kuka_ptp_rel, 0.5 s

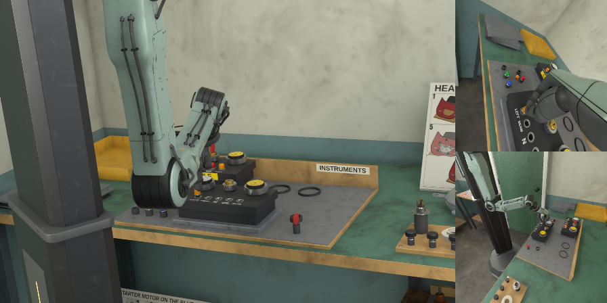R joints -42 -4 112 21 -78 -34, 343 358 115, 0 0 -100, 22 98 0, 0, tips 19 51 148, 22 66 149, 8 52 88, -13 49 78. Torso joints 815. Base. Camera -476 -1279 747, 47 83 -29, 85 -51 -9

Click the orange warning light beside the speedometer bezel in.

PTP_REL {A1 -0.02, A2 -0.21, A3 -2.44, A4 0.20, A5 2.39, A6 -0.92}
GRIP(0.5)
SET_thumb({thumb_x 0.6, thumb_y 2.2, thumb_z -0.8})
SET_index({index_x 1.0, index_y -2.5, index_z -0.3})
SET_middle({middle_x 0.1, middle_y 0.5, middle_z -6.3})
SET_ring({ring_x 0.0, ring_y -0.3, ring_z -3.7})
